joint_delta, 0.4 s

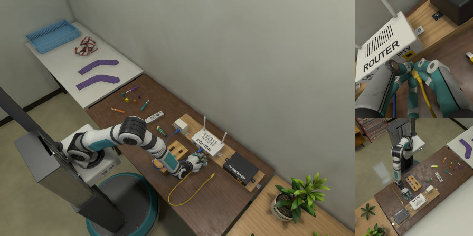R joints 52 52 109 115 45 21, 555 -374 816, 82 -1 -57, -57 0 -82, 14, tips 0 -14 147, 14 -5 147, 12 9 146, -11 11 147, -14 -5 146. Torso joints 676. Base. Camera 66 -733 2049, 39 46 -80, 72 -70 -5

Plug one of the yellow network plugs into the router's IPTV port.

R486509482517489532510t500500500i500501500m462495479r539491475l500500500 B500500500
